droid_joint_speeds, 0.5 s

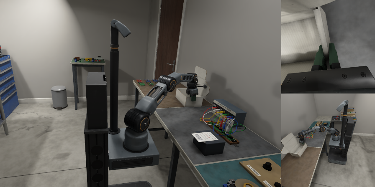R joints -35 50 49 -9 70 40, 598 345 71, 25 -1 -97, -4 -100 -1, 9. Torso joints 393. Base. Camera -145 -886 598, 22 91 -35, 98 -21 6

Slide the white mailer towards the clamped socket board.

[0.04, -0.17, 0.29, 0.00, -0.13, -0.02, 0.93, 0.000, 0.000, 0.000, 0.000]
